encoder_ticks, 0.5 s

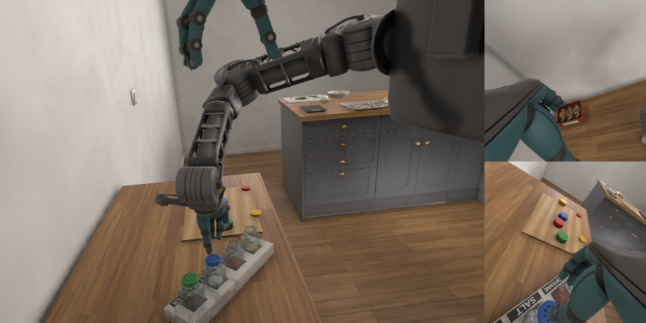R joints 72 47 -102 97 -107 103 0, 432 -312 137, 2 0 -100, -58 -82 -1, 44, tips 16 18 126, 25 77 126, 7 76 127, -10 40 67. L joints 111 14 -78 102 77 -101 85, 455 -59 574, 0 0 -100, -100 0 0, 96, tips 15 12 123, 21 -106 124, 4 -106 125, -13 -107 122. Torso joints 570. Base. Camera 639 349 591, -39 -85 -35, -90 43 -6
2862,2581,886,3153,828,3220,2054,44,16,18,126,25,77,126,7,76,127,-10,40,67,3316,2210,1158,3210,2921,904,3017,96,15,12,123,21,-106,124,4,-106,125,-13,-107,122,570,0,0,2048

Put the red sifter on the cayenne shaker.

2850,2804,851,3291,750,3165,1991,55,15,12,124,24,82,125,7,82,125,-10,40,67,3315,2210,1157,3211,2920,904,3017,96,15,12,123,21,-106,124,4,-106,125,-13,-107,122,571,0,0,2048
